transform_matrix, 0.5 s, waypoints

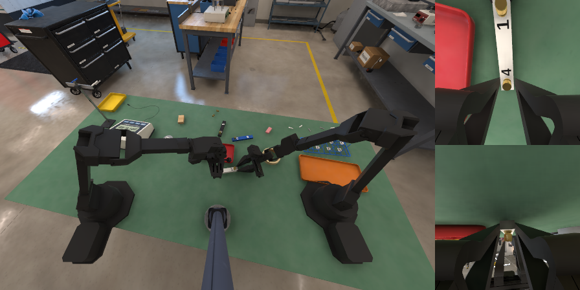R 224 -101 867, -12 82 -57, -99 -15 -1, 19. L 207 3 883, 0 1 -100, -100 -3 0, 21. Head 0 55. Camera -88 0 1508, 57 0 -82, 0 -100 0
right matrix: 0.090 -0.989 -0.120 0.224 -0.559 -0.150 0.815 -0.101 -0.824 -0.006 -0.566 0.867; gripper: 0.019
left matrix: 0.029 -1.000 0.003 0.207 -1.000 -0.029 0.008 0.003 -0.007 -0.003 -1.000 0.883; gripper: 0.021
head: 0.000 0.960

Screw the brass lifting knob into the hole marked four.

right matrix: 0.091 -0.988 -0.122 0.224 -0.559 -0.152 0.815 -0.101 -0.824 -0.006 -0.566 0.867; gripper: 0.009
left matrix: 0.028 -1.000 0.004 0.208 -1.000 -0.028 0.009 0.004 -0.008 -0.004 -1.000 0.883; gripper: 0.006
